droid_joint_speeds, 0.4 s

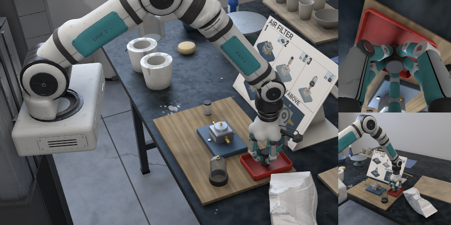R joints -3 52 92 0 36 -169, 633 29 857, 0 0 -100, -99 15 0, 21, tips 0 -18 146, 17 -6 146, 11 15 146, -11 15 146, -18 -6 146. Torso joints 763. Camera 385 -1021 1825, -2 80 -59, 100 -3 -8

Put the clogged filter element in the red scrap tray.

[0.00, 0.03, -0.01, 0.00, -0.02, 0.00, 0.96, 0.000, 0.000, 0.000, 0.000, 0.000, 0.000, 0.000, 0.000, 0.000, 0.000, 0.000, 0.000, 0.000, 0.000, 0.000, 0.000]
